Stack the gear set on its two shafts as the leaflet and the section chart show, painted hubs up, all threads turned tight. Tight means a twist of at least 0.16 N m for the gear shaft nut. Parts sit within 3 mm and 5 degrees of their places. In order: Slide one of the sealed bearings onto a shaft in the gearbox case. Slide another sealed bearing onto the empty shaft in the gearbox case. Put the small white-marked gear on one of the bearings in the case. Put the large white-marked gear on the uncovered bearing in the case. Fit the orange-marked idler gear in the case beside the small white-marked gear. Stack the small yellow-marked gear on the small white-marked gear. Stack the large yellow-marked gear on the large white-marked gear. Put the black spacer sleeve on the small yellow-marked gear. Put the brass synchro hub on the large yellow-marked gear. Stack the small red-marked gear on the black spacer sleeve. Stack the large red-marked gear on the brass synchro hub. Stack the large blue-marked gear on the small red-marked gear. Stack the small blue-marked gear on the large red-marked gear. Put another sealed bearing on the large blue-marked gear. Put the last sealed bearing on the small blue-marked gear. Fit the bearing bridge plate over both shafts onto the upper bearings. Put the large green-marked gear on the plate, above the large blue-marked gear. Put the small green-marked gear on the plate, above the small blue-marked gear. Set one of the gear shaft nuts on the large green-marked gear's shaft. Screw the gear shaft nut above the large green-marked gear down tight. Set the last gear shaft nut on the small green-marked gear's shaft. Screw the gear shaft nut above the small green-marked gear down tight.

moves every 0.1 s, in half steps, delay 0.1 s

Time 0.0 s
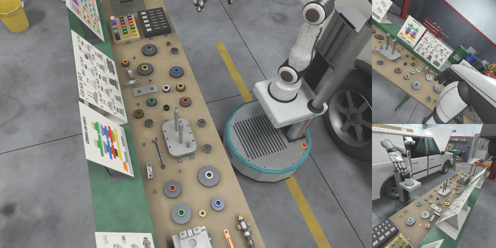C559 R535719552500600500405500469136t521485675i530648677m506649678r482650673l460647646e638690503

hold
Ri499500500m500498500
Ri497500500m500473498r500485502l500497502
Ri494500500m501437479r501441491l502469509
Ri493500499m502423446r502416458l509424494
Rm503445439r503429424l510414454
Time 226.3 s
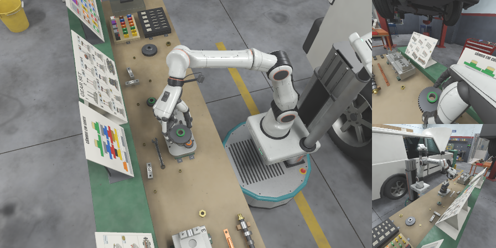C559 R494750394532589466429499430053t521515677i520616678m509564589r486561579l469559572e595718450

R500476574500494497500
R500504558
R500520536
R501518514t505532496
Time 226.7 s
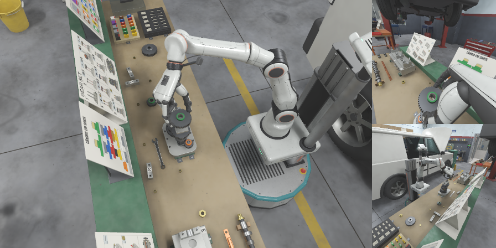C559 R494748408533588467431499428053t520515677i520616678m509564589r486561579l469559572e592719454

R501508504
hold
hold
hold
hold
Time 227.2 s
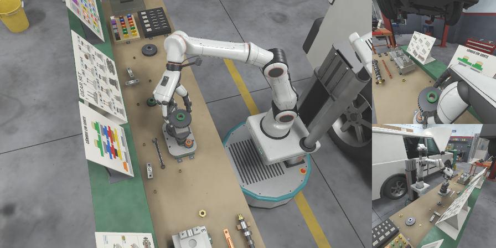C559 R494750409534588468431500427053t522515677i520616678m509564589r486561579l469559572e592719455

hold
hold
R503496500
Rt502532495
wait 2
R503504500
R503512500
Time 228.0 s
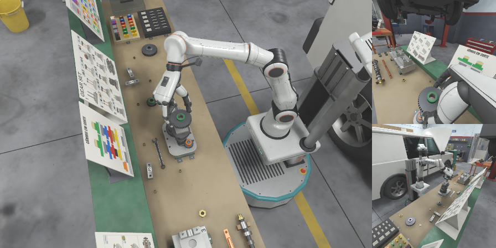C559 R494750409534588468431500427053t521515677i520616678m509564589r486561579l469559572e592719455

R501514502
R501512502
R501516502
R503518500
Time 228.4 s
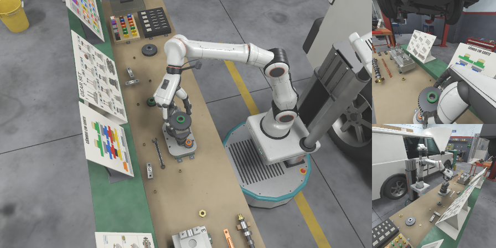C559 R494755409534588468431500427053t521515677i520616678m509564589r486561579l469559572e593719455

R503516500
R501514502
R501516502
R501520502
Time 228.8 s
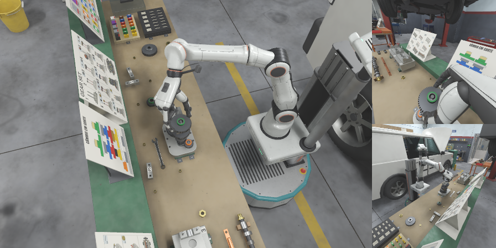C559 R494760409534588468431500427053t521515677i520616678m509564589r486561579l469559572e594718455

R501516502
R503512500t503524497i503476497
Rt501508500i501492500
R503502500t500499500i500501500
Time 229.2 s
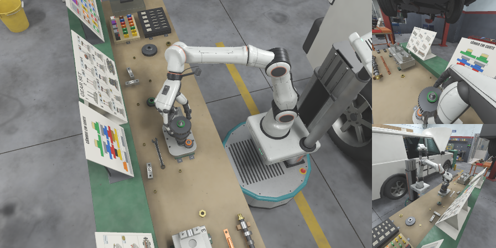C559 R494763409534588468431500427054t521515677i521617678m509564589r486561579l469559572e595718455

Rt500499500
Rt500498500i500501500
Rt500498500i500502500
Rt500495500i500505500m500499503r500499502l500499502
Rt500493500i501508500m500499508r500500505
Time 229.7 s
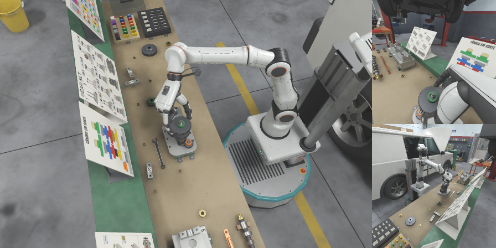C559 R494764409534588468431500427058t521512677i520619678m509564589r486561579l469559572e595718455

Rt500495500i501505500m500497510r500498505l501497507
Rt500498500m500499510r500497509l501499504
Rm500500508l501498508
Rr500501505
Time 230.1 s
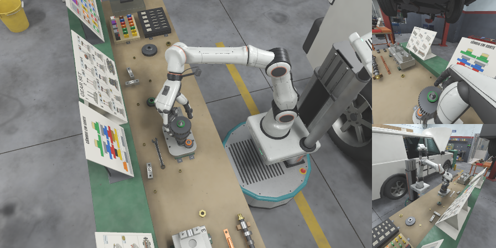C559 R494764409534588468431500427066t521507677i521626678m509561599r486559586l469557578e595718455

Rm500501503r500500503l501499505
Rr500500503
Rm500500501l501500502
R501496502r500499502
R498484504
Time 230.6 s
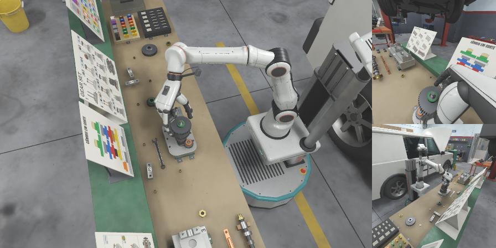C559 R494764409534588468431500427066t521507677i521626678m509562605r486558593l470556584e595718455

R495468509
R483454521500504500500
R470448536500508500500
R460462557500514500500
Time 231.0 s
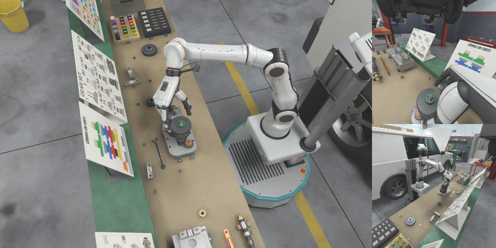C559 R492758411534588467430500428066t521507677i521626678m509562605r486557594l470556585e592719455

R457482577500520500500t500503500i500497500
R461504589497526500500t500508500i500491500
R468520592498530501500t500512500i500488500
R474532589500532500500t500511500i500488500
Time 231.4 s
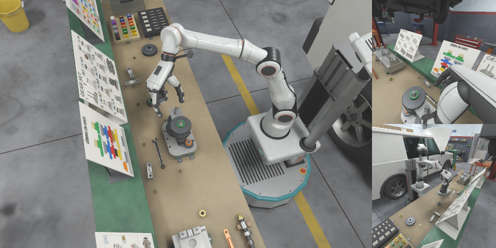C559 R482753427529588462420500439061t521510677i521622678m509562605r486557594l470556585e588721460

R474540587500534500500t500504500i500495500
R476548583501534502500t500503500i500497500
R478550579503534500500t500503500
R478554576503534500500t500499500
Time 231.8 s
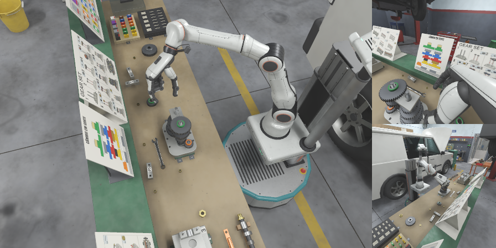C559 R476762446519588456408500461047t521519677i521612678m509562605r486557594l470556585e592720464

R478558576501534502500t500506499i500492499m500500499r500500498l500500498
R480560574501532502500t500502500i500499500m500500501r500500499l500500499
R480562574504530502500t500508500i500494500m500500499r500500499l500500499
R480560569504526502500t500499500i500504500m500500501r500500501l500500501
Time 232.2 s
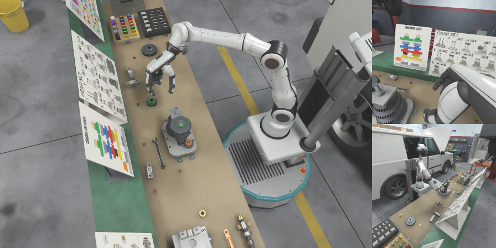C559 R470774462508588452401501485040t521523676i521607677m509562605r486557593l470556584e594719466

R481556560501522502500t500498500i500503500
R488554543501514502500
R494548525503508500500
R499538511
